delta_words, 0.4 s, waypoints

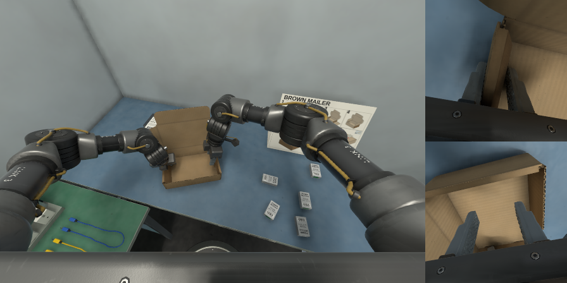R -8 637 403, -16 99 -2, 18 1 -98, 50. L -233 726 419, -6 94 33, 98 0 18, 28. Base. Head 0 52. Camera 751, 0 79 62, 100 0 0

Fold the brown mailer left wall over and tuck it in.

R right 37 up 24 near 27 tipaway 1 tipright 9 L right 0 tipaway 0 close 7 B500500500
